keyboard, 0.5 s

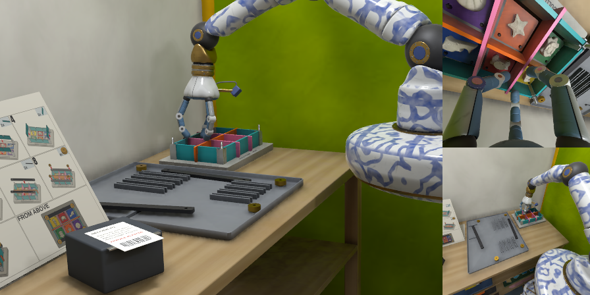R -73 414 1877, -9 99 -14, -48 -17 -86, 39, tips 0 -21 147, 28 12 148, -28 14 148. Base. Camera 1286, -1 24 97, 100 4 0

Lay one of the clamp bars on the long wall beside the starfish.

> a24 r33 s82 i1 q2 l1 x12 index -12 -2 -2 middle 12 -3 -2
